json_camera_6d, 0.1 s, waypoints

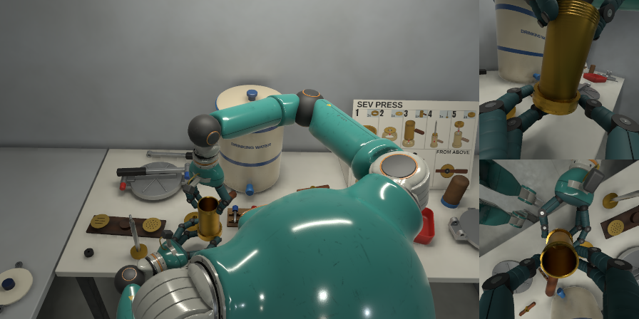R -81 117 974, -2 77 64, -89 -31 34, 47, tips 0 -33 145, 12 31 146, -12 31 147. L -87 203 1036, 76 -38 53, 65 38 -65, 49, tips 0 37 145, 12 -47 148, -12 -10 140. Base. Camera 906, 1 -77 -64
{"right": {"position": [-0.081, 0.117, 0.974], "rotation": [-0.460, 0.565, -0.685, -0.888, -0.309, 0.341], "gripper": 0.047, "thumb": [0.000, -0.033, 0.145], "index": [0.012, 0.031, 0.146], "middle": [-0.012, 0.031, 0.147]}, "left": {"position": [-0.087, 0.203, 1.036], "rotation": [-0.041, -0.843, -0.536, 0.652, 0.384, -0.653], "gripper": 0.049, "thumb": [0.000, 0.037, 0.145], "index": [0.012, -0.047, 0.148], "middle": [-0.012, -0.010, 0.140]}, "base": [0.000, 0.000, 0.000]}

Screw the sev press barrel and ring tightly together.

{"right": {"position": [-0.080, 0.117, 0.972], "rotation": [-0.463, 0.563, -0.684, -0.886, -0.306, 0.348], "gripper": 0.032, "thumb": [0.000, 0.000, 0.132], "index": [0.012, 0.005, 0.138], "middle": [-0.012, 0.004, 0.139]}, "left": {"position": [-0.089, 0.203, 1.035], "rotation": [-0.043, -0.843, -0.537, 0.657, 0.381, -0.650], "gripper": 0.052, "thumb": [0.000, 0.039, 0.145], "index": [0.012, -0.050, 0.148], "middle": [-0.012, -0.014, 0.141]}, "base": [0.000, 0.000, 0.000]}
